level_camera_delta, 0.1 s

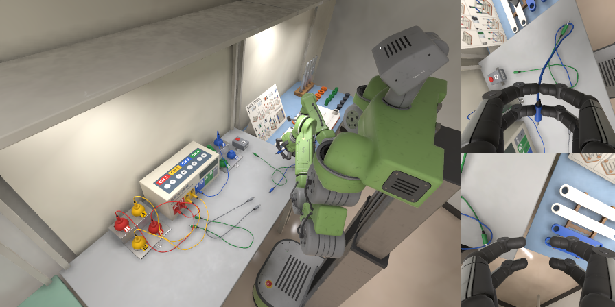R 431 877 1096, 0 100 0, 18 0 98, 33, tips 19 -24 130, 18 24 130, -18 24 130, -18 -25 131. L 288 787 873, -13 91 40, 46 41 -79, 0, tips 19 8 129, 18 -5 131, -18 -9 129, -18 11 129. Base. Camera 977, 2 68 73, 100 -3 0

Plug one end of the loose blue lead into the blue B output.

R500500500t500500500i500500500m500500500r500500500 L497449513511518512500t500481486i500529474m500526480r500473481
